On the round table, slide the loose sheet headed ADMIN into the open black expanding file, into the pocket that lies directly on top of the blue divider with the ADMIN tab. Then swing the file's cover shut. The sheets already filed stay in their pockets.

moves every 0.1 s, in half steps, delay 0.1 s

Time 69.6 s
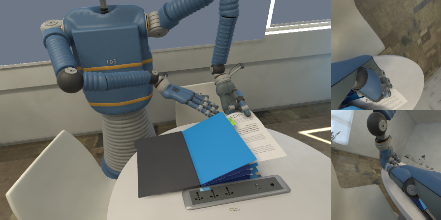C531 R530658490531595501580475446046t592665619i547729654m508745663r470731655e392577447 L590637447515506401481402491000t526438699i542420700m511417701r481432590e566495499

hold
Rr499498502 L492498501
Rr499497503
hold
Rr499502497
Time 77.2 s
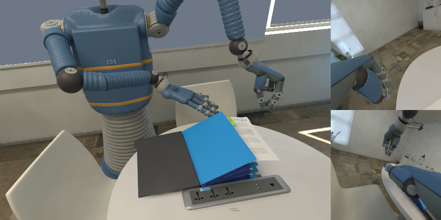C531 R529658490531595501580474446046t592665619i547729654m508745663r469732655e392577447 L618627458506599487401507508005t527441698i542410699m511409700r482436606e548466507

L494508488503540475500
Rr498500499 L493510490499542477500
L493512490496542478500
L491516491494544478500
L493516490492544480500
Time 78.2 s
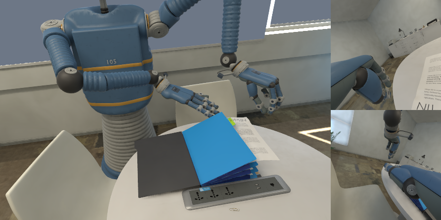C531 R529658490531595501580475446046t592665619i547729654m508745663r469730656e392577447 L617633451526592470433540563005t527441698i542410699m511409700r482436606e575484527

L491522491487546491500
Rr499502498 L491522491489546492500
Rr499498502 L490520493489548495500
Rr499498502 L493520493491548496500
Rr499500499 L493520493491548496500
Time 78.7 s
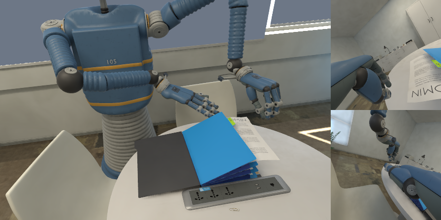C531 R529658490531595501580475446046t592665619i547729654m508745663r470730658e392577447 L614638447519587454462550578005t527441698i542410699m511409700r482436606e585495539

L493522493492546494500
Rr498503495 L493520493492546494500
Rr498504494 L495518494492544494500
Rr498504495 L496516495493538495500
L498512499497526498500
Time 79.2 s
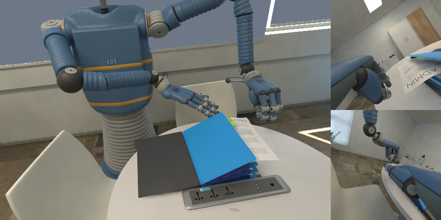C531 R530658490531595501580475446046t592665619i547729654m508745663r469731655e392577447 L612642443504583444493556582005t527441698i542410699m511409700r482436606e590507543

Rr499503497 L499506502498514499500
Rr499501499
hold
Rr499500500
Rr499500500
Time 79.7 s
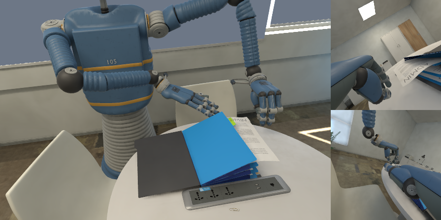C531 R529658490531595501580474446046t592665619i547729654m508745663r469732654e392577447 L612643443500582443501557582005t527441698i541410699m511409700r482436606e591509543

Rr499500500
L496498502
Rr499501500 L492500501
L484502501
L477506498
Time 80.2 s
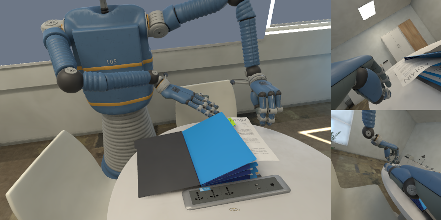C531 R529658490531595501580475446046t592665619i547729654m508745663r470732655e392577447 L611644443500582443501557582005t527441698i541410699m511409700r482436606e591510543

Rr499498502 L471508496e509524509
Rr499497503 L466508496e509524511
Rr499498501 L465504497
Rr498501498 L465498497
Rr498504495 L465494494
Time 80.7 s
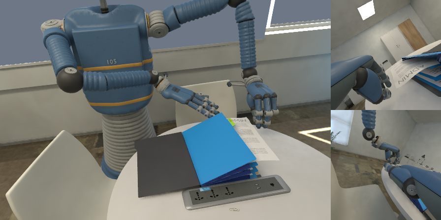C531 R530658490530595501580475446046t592665619i547729654m508745663r470728659e392577447 L606646442500582443501557582005t527441698i541410699m511409700r482436606e592511545

Rr498506493 L464492492
Rr498505493 L464492492
Rr499504495 L464492492
L463490493
Rr499502498 L463490493
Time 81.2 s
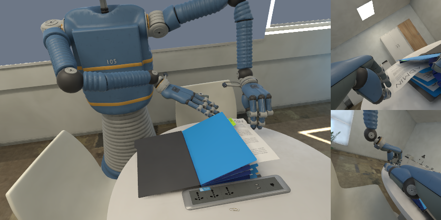C531 R529658490531595501580475446046t592665619i547729654m508745663r469733653e392577447 L599646440501582443501557582005t527441698i541410699m511409700r482436606e592510544

L465490494
Rr499500499 L465492494
Rr499500500 L466492493e504512505
L464492492
Rr498500500 L464490492
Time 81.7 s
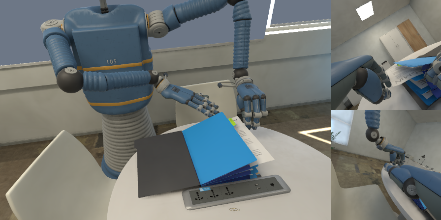C531 R529658490531595501580475446046t592665619i547729654m508745663r470732654e392577447 L592645438500582443501557582005t527441698i541410699m511409700r482436606e591509544

L465490490
L465490487
L466492486
L468492487
L467490488
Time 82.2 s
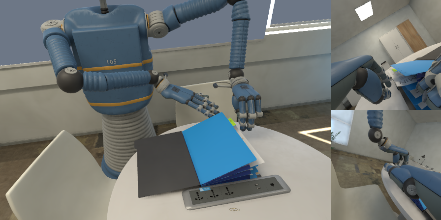C531 R529658490531595501580475446046t592665619i547729654m508745663r469731655e392577447 L585644435500582443501557582005t527441698i541410699m511409700r482436606e591509543

L467490491
L471490492
L476492495499500502500
hold
hold
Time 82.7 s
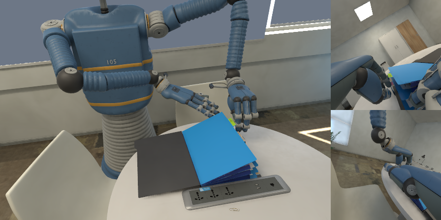C531 R529658490531595501580475446046t592665619i547729654m508745663r469731655e392577447 L579643433500582443500557582005t527441698i541410699m511409700r482436606e591509542

hold
hold
Rr499502498 L503494502
L510494503
L525490506e504506508
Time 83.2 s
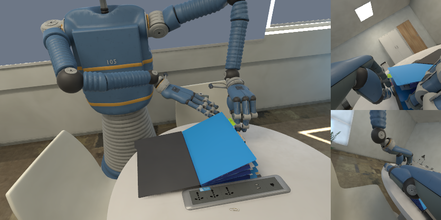C531 R529658490531595501580474446046t592665619i547729654m508745663r469731655e392577447 L579643433500582443500557582005t527441698i541410699m511409700r482436606e591509542

Rr499502499 L536488508e503502510
L550482513
L559476517
Rr498503496 L573466522
Rr498502497 L577460526
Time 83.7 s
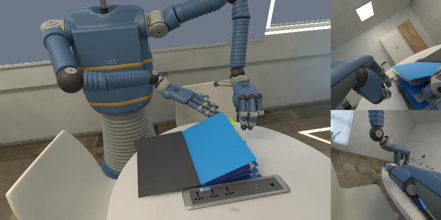C531 R530658490531595501580475446046t592665619i547729654m508745663r469732655e392577447 L589640435499582443500557582005t527441698i541410699m511409700r482436606e590505543

L579458530
Rr498502497 L576460527e493482503
Rr499501498 L561468524e497490505
Rr499501499 L544474517e499498504
Rr499499501 L525484510
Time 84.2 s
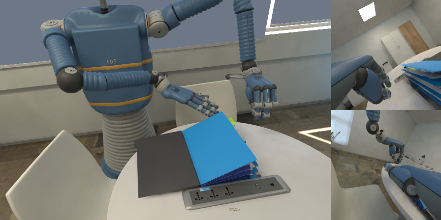C531 R530658490531595501580474446046t592665619i547729654m508745663r469733653e392577447 L605633441499582443500557582005t527441698i541410699m511409700r482436606e588499543

hold
Rr499500499
Rr499501499
L496496502
hold
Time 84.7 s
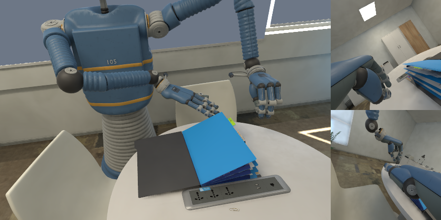C531 R529658490531595501580475446046t592665619i547729654m508745663r470731656e392577447 L608632442500582443500557582005t527441698i541410699m511409700r482436606e587499544

Rr498501498
L496496502
hold
hold
hold
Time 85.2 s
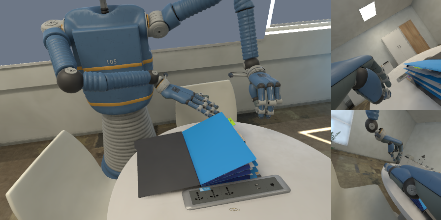C531 R529658490531595501580475446046t592665619i547729654m508745663r469731656e392577447 L607632442500582443500557582005t527441698i541410699m511409700r482436606e587499544

R500500500r499502498
R502506501
R506512502
R508518503
R508520503e511522515
R506522502
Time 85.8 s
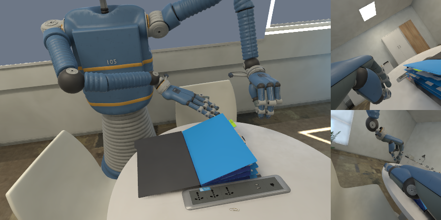C531 R531661491530595501580475446046t592665619i547729654m508745663r469731655e393579448 L607632442500582443500557582005t527441698i541410699m511409700r482436606e587499544

R504522501
R504522501
R504524501
R506522499r498501499
R504522501
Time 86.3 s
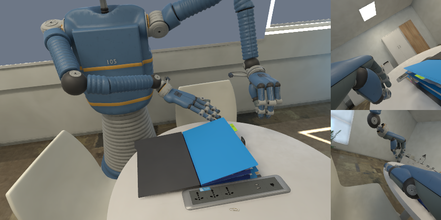C531 R532666491530595501581475447046t592665619i547729654m508745663r470731655e394583450 L607632442500582443500557582005t527441698i541410699m511409700r482436606e587499544

R504520501
R502522501e507522515
R502520501r497501498
R499516504
R497510508
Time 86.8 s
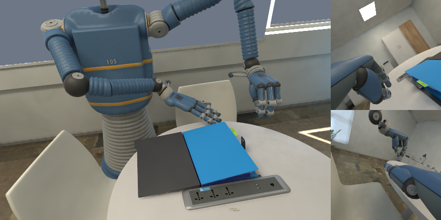C531 R534672491530595501581475447046t592665619i547729654m508745663r470731655e395586452 L607632442500582443500557582005t527441698i541410699m511409700r482436606e587499544

R494504515
R490500520
R489492526
R487486525r501500500
R486472520r502500501
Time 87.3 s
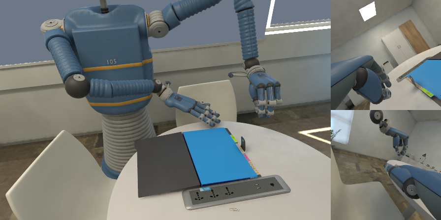C531 R532672494531595501580474446046t592665619i547729654m508745663r467732654e395587453 L607632442500582443500557582005t527441698i541410699m511409700r482436606e587499544

R482464514r502499501e500488493
R484460508e499486492
R485468507
R492478504
hold
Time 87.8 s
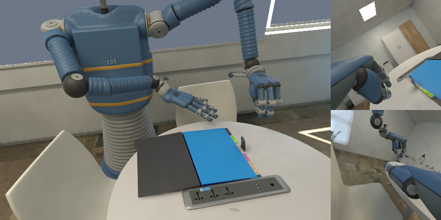C531 R530666497531595501580474446046t592665619i547729654m508745663r469731655e393585451 L607632442500582443500557582005t527441698i541410699m511409700r482436606e587499544

hold
hold
L496494502
R497492500 L496490502
R497484500e505488503 L496482502e506498499
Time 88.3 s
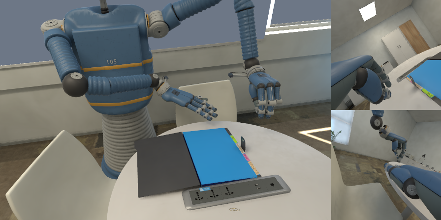C531 R529665497531595501580475446046t592665619i547729654m508745663r469731655e394584451 L607632442500582443500557582005t527441698i541410699m511409700r482436606e587498544

R497472500e505476503 L496470502e506488499
R499458502e507462505 L496458502e506476499
R499450502e508452503 L496448502e504466498
R499440502e509444501 L498438503e501456496
R497438500e507444500 L497436500e501454496
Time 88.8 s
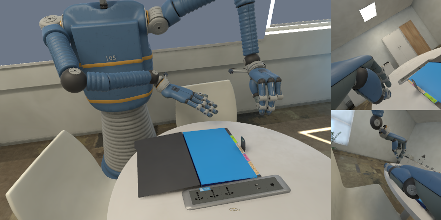C531 R529657496531595501580474446046t592665619i547729654m508745663r469731655e394577451 L607624442500582443500557582005t527441698i541410699m511409700r482436606e587490544

R496440502e506446502 L497440500e502458497
R496446502e507450505 L496446502e506462499
R498444503e507448505 L498444503e506460499
R499446502e507448505 L498444503e506462499
R499444502e508448503 L496442502e506460499
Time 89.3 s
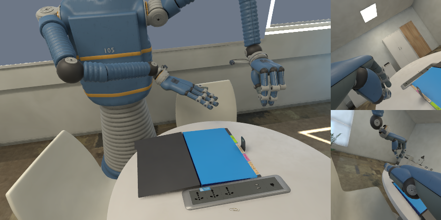C531 R529645496531595501580475446046t592665619i547729654m508745663r469731655e394565451 L607612442500582443500557582005t527441698i541410699m511409700r482436606e587478543

R499448502e507450505 L496446502e506464499
R499448502e507450505 L497446500e507464497
R498446503e507448505 L499446502e507462497
R496442502e507446505 L497442500e506460499
R496444502e507446505 L496442502e506460499
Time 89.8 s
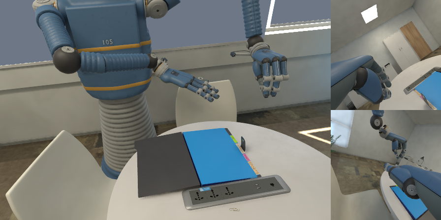C531 R529635497531595501580475446046t592665619i547729654m508745663r469731655e394554451 L607601442500582443500557582005t527441698i541410699m511409700r482436606e587468543

R497442500e508446503 L496440502e506460499
R499446502e507448505 L496444502e506462499
R499444502e507448505 L498444503e506462499
R498446503e507448505 L496444502e506462499
R496444502e508448503 L496444502e506462499
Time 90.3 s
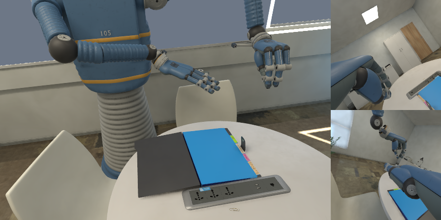C531 R530623496531595501580475446046t592665619i547729654m508745663r469731655e394543451 L607590442500582443500557582005t527441698i541410699m511409700r482436606e587456543

R496446502e508448503 L496444502e506464499
R497448500e507450505 L496446502e506464499
R499446502e507448505 L498444503e507462497
R499444502e507446505 L496442502e507460497
R498442503e507444505 L496442502e507460497
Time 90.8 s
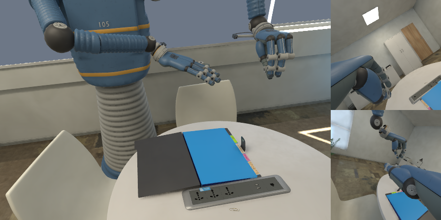C531 R530612496531595501580475446046t592665619i547729654m508745663r469731655e393532451 L607579442500582443500557582005t527441698i541410699m511409700r482436606e587445543

R496446502e507446505 L496444502e507464500
R496454502e505454506 L496452502e512470501
R497464500e507464507 L499462502e510482503
R499476502e507476507 L497474500e510494500
Le507506500
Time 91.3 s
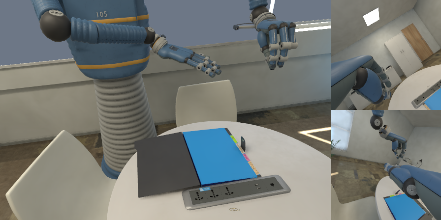C531 R529603496531595501580475446046t592665619i547729654m508745663r469731655e393522451 L607570442500582443500557582005t527441698i541410699m511409700r482436606e587436544

L496492502
hold
hold
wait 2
Lt500501500i501498501m500500499
Lt499514503i500482505m499506495
